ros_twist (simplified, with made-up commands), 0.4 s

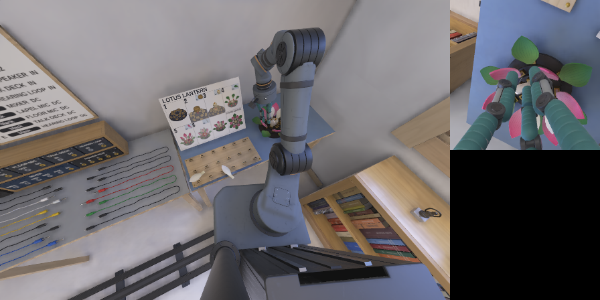R 521 -97 135, -15 -26 -95, 11 95 -28, 20. Base. Head -4 61. Camera 6 164 759, 48 -3 -88, -7 -100 0

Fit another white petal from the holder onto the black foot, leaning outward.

twist: {linear: {x: -0.148, y: 0.242, z: -0.032}, angular: {x: 0.41, y: 0.08, z: 0.42}}
gripper: {position: 0.023}
cmd_vel: {linear: {x: 0.000, y: 0.000}, angular: {z: 0.000}}
head: {pan: 0.00, tilt: 0.00}
